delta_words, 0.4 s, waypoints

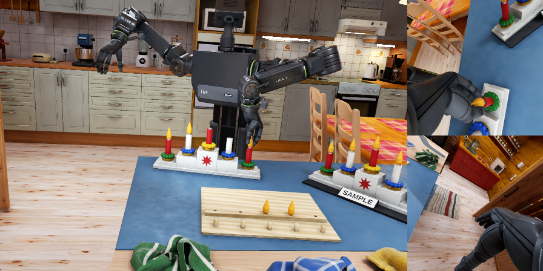R -335 144 1372, 0 100 0, -42 0 -91, 81, tips 13 -10 103, 18 89 104, 3 90 105, -11 90 102, -24 88 86. L 193 353 1240, -26 93 -27, -63 -38 -68, 13, tips 12 -26 104, 19 -52 105, 5 -51 104, -8 -36 47, -18 -35 43. Base. Camera 480, 2 26 96, 100 -7 0

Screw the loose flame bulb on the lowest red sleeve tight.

R left 1 tipaway 0 L away 1 ccw 9 open 1t500501500i500499500m500499500r500501500l501501501 B500500500
